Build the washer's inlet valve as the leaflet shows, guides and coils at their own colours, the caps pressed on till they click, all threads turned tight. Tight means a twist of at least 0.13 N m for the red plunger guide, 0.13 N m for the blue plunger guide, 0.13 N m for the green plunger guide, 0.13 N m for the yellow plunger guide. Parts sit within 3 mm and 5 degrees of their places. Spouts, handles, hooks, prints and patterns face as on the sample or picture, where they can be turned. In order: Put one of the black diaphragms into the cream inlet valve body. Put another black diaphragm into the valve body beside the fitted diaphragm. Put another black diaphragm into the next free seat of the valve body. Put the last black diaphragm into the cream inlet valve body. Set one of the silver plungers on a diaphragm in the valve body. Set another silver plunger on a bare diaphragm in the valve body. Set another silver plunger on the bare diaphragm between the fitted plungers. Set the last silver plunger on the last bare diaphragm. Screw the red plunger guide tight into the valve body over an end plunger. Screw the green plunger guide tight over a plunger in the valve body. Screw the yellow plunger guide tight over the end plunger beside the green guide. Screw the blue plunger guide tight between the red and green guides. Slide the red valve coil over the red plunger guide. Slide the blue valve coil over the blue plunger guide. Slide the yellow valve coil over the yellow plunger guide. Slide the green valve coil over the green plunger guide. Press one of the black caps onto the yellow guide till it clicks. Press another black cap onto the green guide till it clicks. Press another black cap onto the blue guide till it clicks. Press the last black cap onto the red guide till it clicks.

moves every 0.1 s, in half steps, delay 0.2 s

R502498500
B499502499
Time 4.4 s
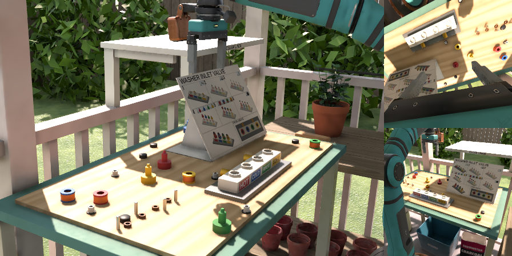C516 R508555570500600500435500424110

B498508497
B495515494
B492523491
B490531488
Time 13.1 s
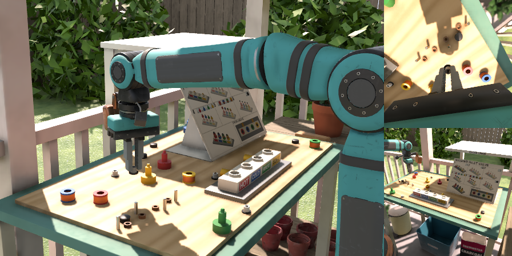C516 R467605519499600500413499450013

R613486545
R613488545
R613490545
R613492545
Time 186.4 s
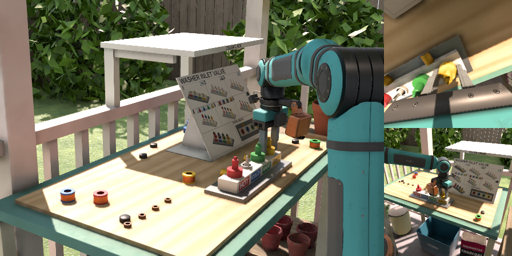C516 R556617589500600500573500568041

R500496496500506500507
hold
hold
R498496496500504500511
hold
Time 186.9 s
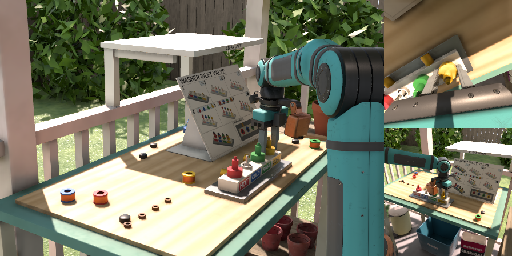C516 R556617590500600500575500567041

hold
R500498498
hold
hold
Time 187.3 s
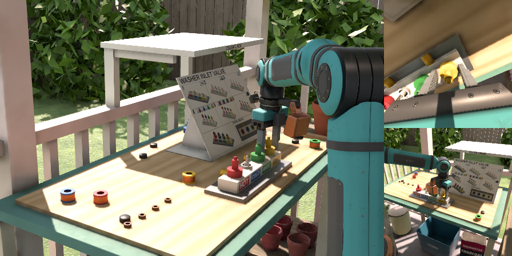C516 R556617589500600500576500565052

R500476498
R496452498500498500500
R484428495498484500500
R467420489496466498500
R439438483495438494500
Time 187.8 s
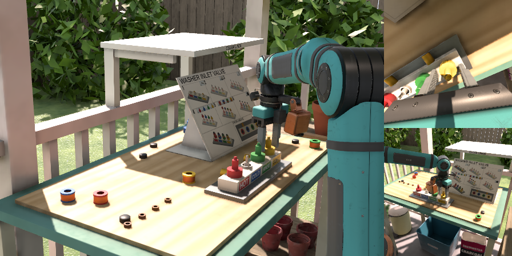C516 R556614589500600500576500565052

R416464477493414489488
R400492472493402483500
R396506467494402477500
R394514465498406472500
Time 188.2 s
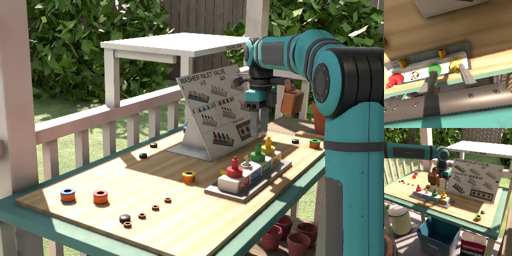C516 R544602587506600497541500591040

R392516467501410468500
R390518475507418464500
R389518487511424461500
R387516507519434459500
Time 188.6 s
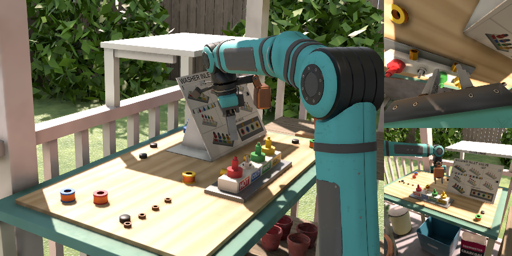C516 R527605582522597503488500599040

R388516525523444460500
R390514549527454462500
R394512566529460464500
R401508582529466470500
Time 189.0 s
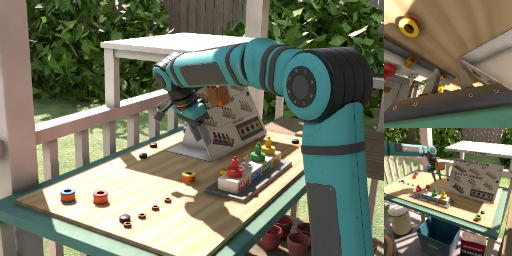C516 R506608582541587527445500584040

R410506593528472474500
R421506604526476480500
R431504613521478484500
R448504622517480489500
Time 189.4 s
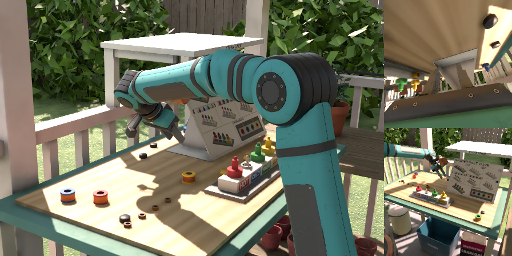C516 R486610597549570551427501569040

R466504628513482493500
R489502632508486497500
R507500631506492498500
R526500627508496499500
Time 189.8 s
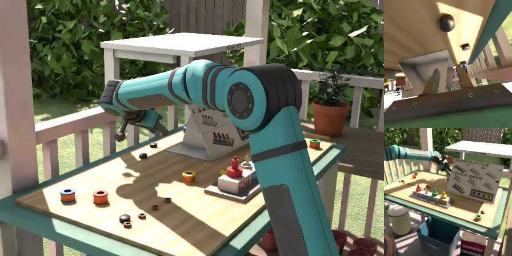C516 R474612622547559566418501557040

R538500622510500497500
R545498608510504495500
R550496596513508493500
R546496582513508493500
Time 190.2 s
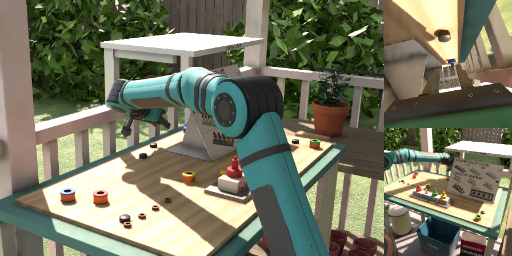C516 R477613642546556569416501555040

R544496572513508493500
R539498561511506493500
R536500553510506495500
R530502545508506495500
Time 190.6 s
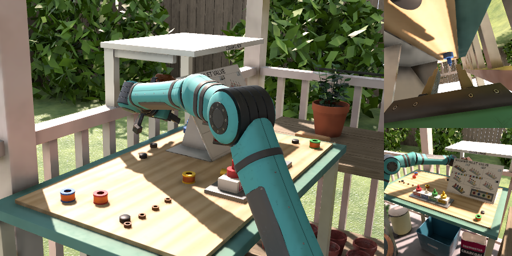C516 R485613659552549571419500559040

R525504534506504496500
R516502521
hold
hold
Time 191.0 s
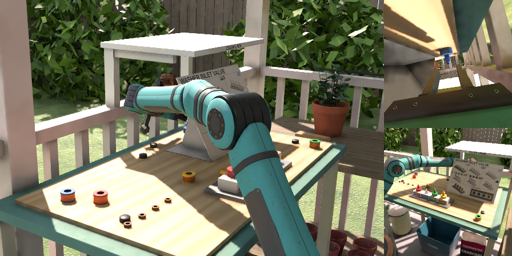C516 R491614669556543571421500562040

hold
hold
hold
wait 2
R509504509500502500500
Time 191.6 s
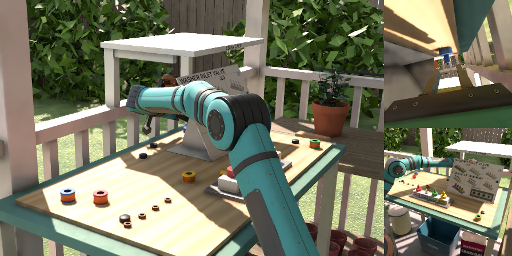C516 R492614669556543571421500562040

R518510520500504500500
R526518530
R527518532500504498500
R526516530500504498500
R524514526500504500500
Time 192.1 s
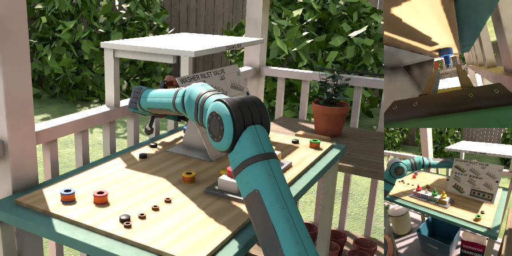C516 R495616673557543570423500563040

R518510520
R513508513502502500500
R507502507
R504500502
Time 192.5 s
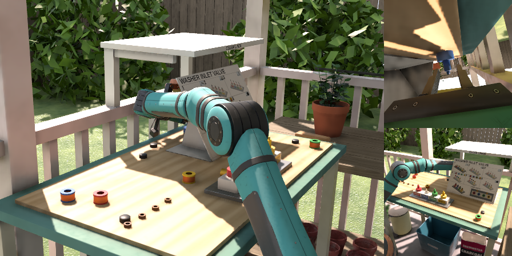C516 R499619678559543569424500565040

hold
R500498498500500500472
hold
hold
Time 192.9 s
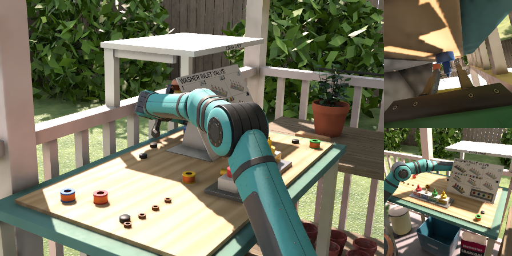C516 R500620679559542569424500565040

R500496498500500500493
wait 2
R493488491500498500504
R483482485498494502500
R472478474498488502500
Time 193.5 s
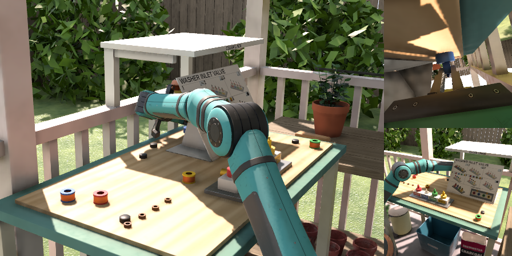C516 R500620679559542569424500565016

R463478467496480504500
R453480460496474504500
R446480453494470505500
R436478443494464505500
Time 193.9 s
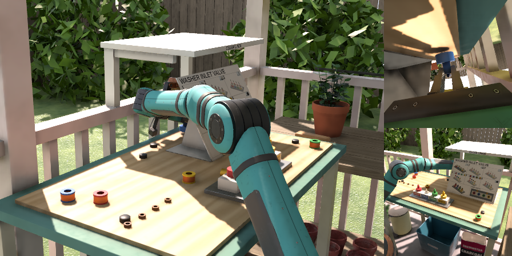C516 R494617675552544573419500558016

R429476432492458505500
R424476418494454504500
R428478404496452502500
R440482393500454502500
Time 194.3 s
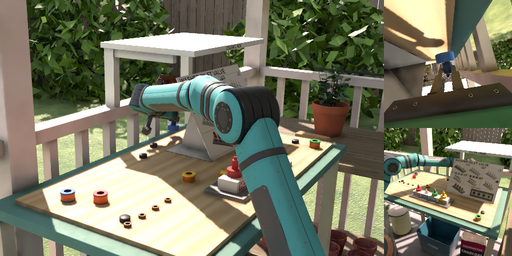C516 R483614666536548580409500541016

R457486382504460500500
R482492378506470500500
R502496376508480499500
R522494377506488500500
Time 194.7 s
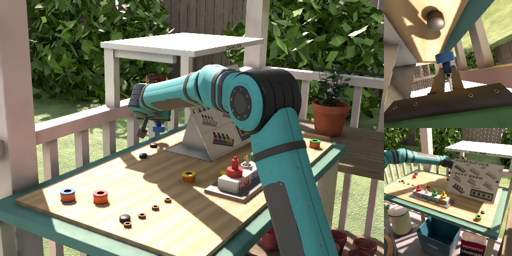C516 R471610644509548587401500511016

R538490381502492500500
R547482385496494500500
R553474388488494499500
R555468392482492501500
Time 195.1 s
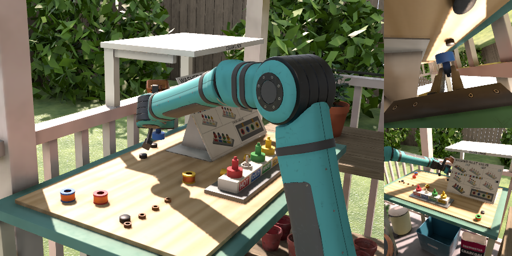C516 R474610624502544590400500503016

R561464395478490500500
R564462399474486500500
R570462401474482498500
R573464412476478498500
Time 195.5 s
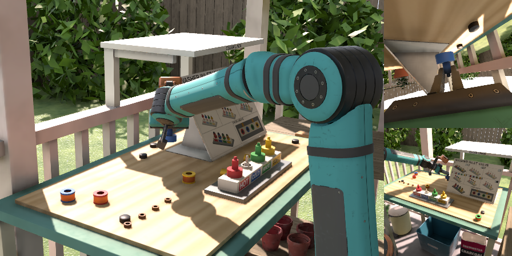C516 R484605603498552585400500497016

R575470420480474496500
R574476432484470497500
R573482438488466497500
R572486448494466500500
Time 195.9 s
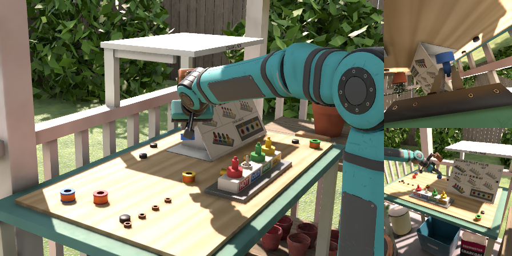C516 R499598585486566574402500482016

R570490452500466500500
R570492456506468502500
R570494456508470505500
R570494456513474507500
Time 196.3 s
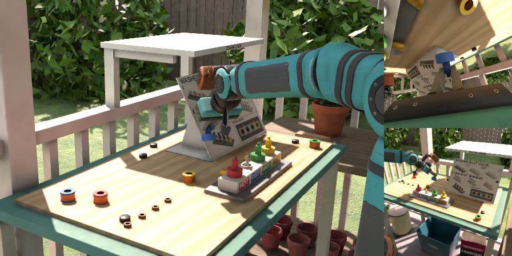C516 R511596576473568568407500463016

R568494455517478509500
R562496457521484512500
R555498460523488514500
R547502468521492514500
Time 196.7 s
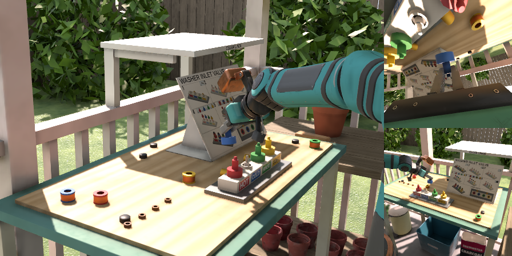C516 R524595568458561567415500448016

R538504471519496514500
R528512478515498511500
R517518483
R509514493506500502500
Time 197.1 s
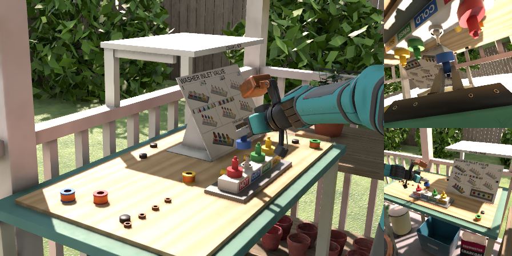C516 R534596562449548572418500442016

hold
hold
hold
hold
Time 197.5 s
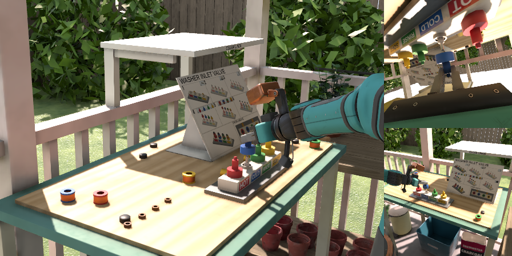C516 R536598560448542574418500442016

hold
hold
hold
R502498498
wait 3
R502506500
R502514502
R502524502
R500532500
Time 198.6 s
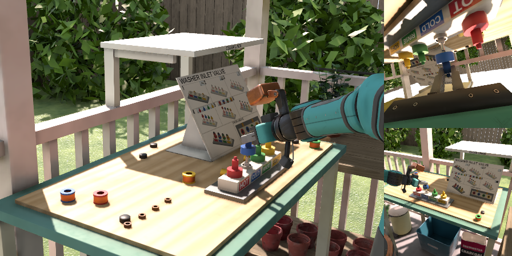C516 R536599560448542574418500442016

R500534498
R500530498
R500524498
R500518498
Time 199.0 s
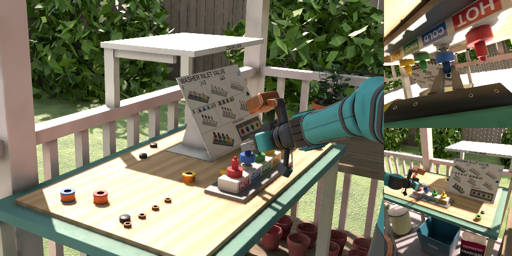C516 R536605560448542574418500442016

R500510498
hold
hold
R502504498498500500536
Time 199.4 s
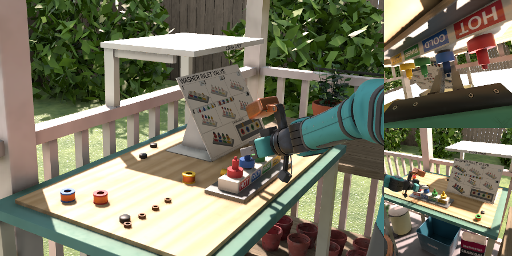C516 R536608560448542574418501442016

hold
hold
hold
hold
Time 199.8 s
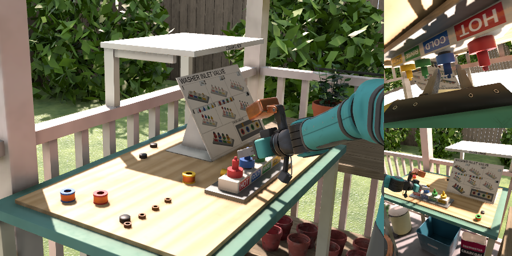C516 R536609561448542574418500442049

R498498498496492498500
R496502500489482491500
R494508502479468482500
R494514502470452471500
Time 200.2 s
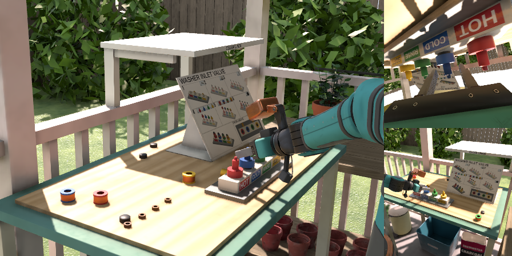C516 R536609560445546570421500438052

R494516498465442461500
R496518496466436453500
R499516492470434449500
R501514490474434446500
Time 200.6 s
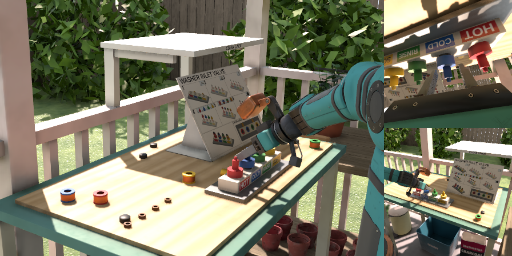C516 R534612561439567544442501419052

R503512490481434442500
R507510491487434441500
R509510493493434441500
R511506493499434442500
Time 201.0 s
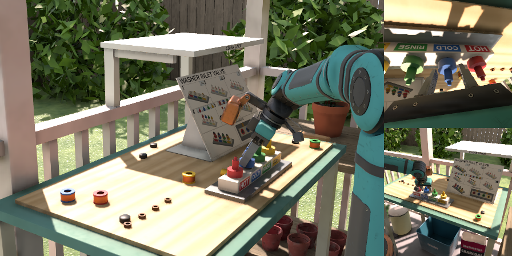C516 R535615559461592506486501401052

R508504497506430448500
R508498499510422457500
R504498498510414473500
R502496498507406487500
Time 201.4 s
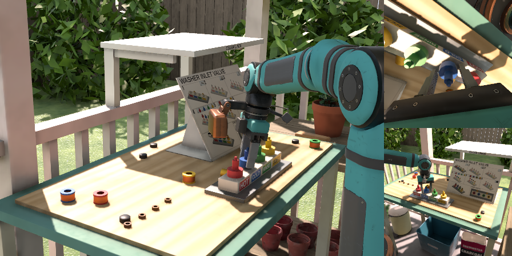C516 R537616559490600498525501403052

R500496498502400496500
R500498498500396500500
R500498500500398500500
R500496498500404500500
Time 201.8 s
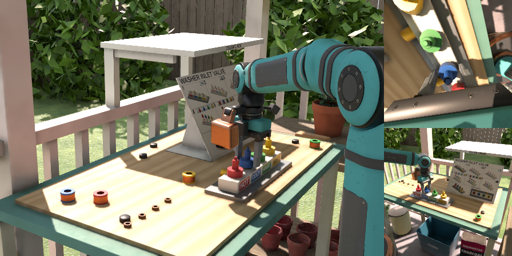C516 R537616559500600500577500436052

R500496498500418500500
R498496498500436500486
R500498498500460500500
hold
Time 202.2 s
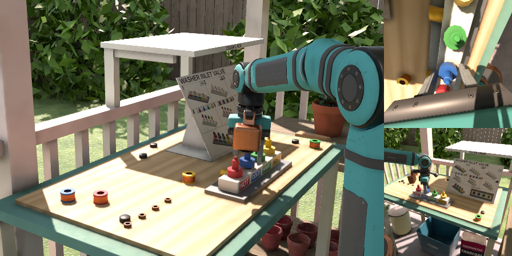C516 R537616559500600500600500490050

hold
hold
R500498498500546500500
R500498498500592500500
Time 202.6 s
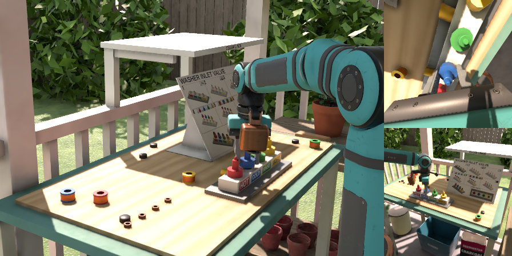C516 R537616559500600500600500502040

R500498498500622500500
R500498498500626500500
R500498498500628500500
R498498498500628500500
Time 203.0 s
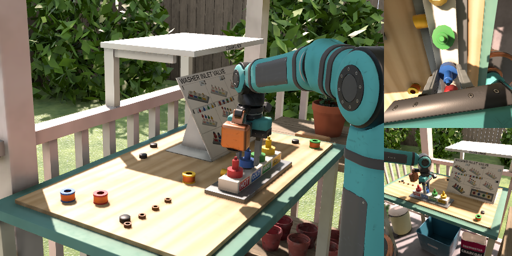C516 R537616559500600500585500448040

R498498498500628500500
R498498498500628500500
R498498500500628500500
R498498500500628500500
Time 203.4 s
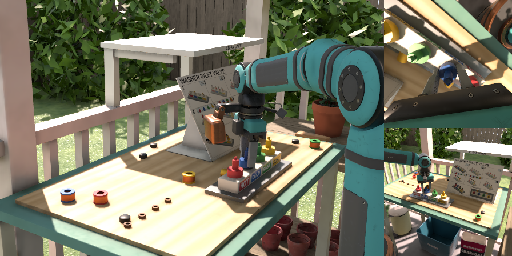C516 R537616559500600500518500402040

R498498500500628500500
R498498500500630500500
R498498502500630500500
R498498502500628500500
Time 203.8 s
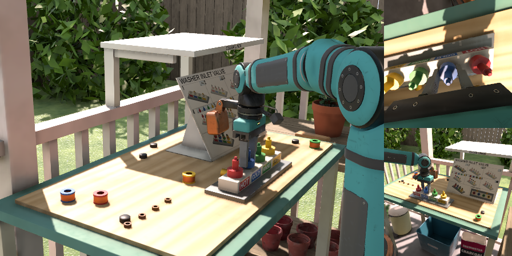C516 R537616558500600500439500421040

R498498502500628500500
R500498502500628500500
R500498502500628500500
R500498502502628498500
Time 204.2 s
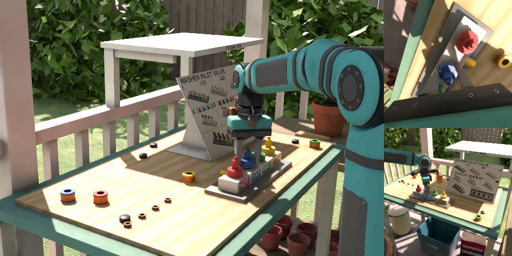C516 R537616558500600499400500492040

R502498502502628498500
R502498502500628498500
R502498502500628498500
R502498502500628498500
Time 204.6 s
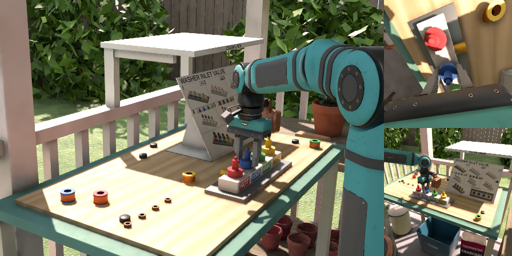C516 R537616558499600500435500576040

R502498502500628498500
R502498500500628498500
R504498500498628498500
R504498500498628498500
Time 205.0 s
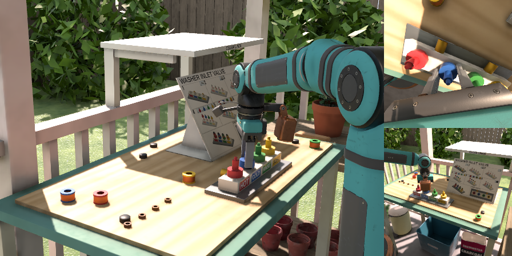C516 R537616559499600500503500600040

R504498498498628498500
R502498498498620498500
R502498498498582500500
R502496498498540500500
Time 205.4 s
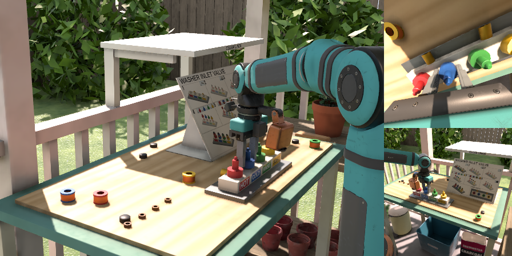C516 R537616559500600500576500565040

hold
hold
hold
R502496498500498500512
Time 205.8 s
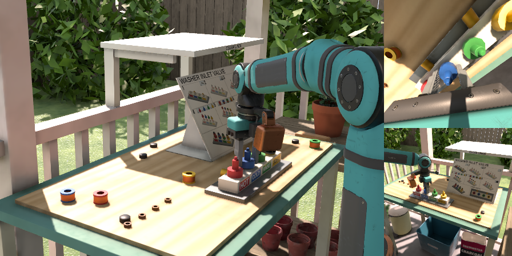C516 R537616559500600500591500542040

hold
hold
hold
R500498498500474500500
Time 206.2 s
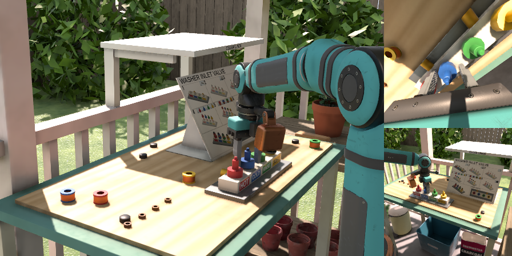C516 R537616559500600500590500543052

R500498498500430500500
R500498498500392500500
R500498498500376500500
R500498496500372500500
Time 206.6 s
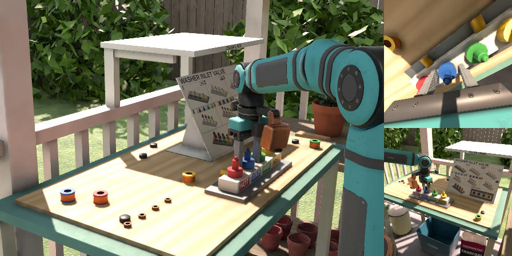C516 R537616559500600500569500573052

R500498496500372500500
R498498498502372500500
R498498498502372500500
R500498498502372500500
